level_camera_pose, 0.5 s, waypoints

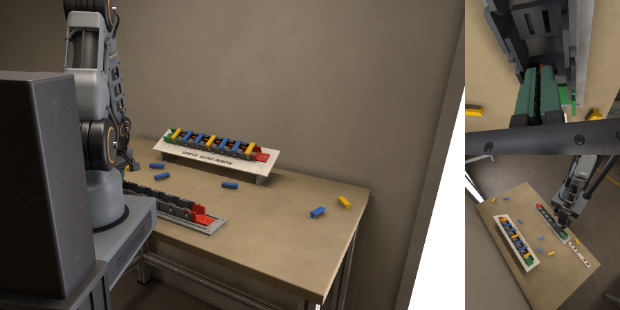R -360 437 998, -10 98 16, -50 9 -86, 3. Base. Camera 489, 1 33 95, 100 -3 0
R410609500490598516450509414003 B500500500

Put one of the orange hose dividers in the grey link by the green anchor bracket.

R409611501502600508450508414000
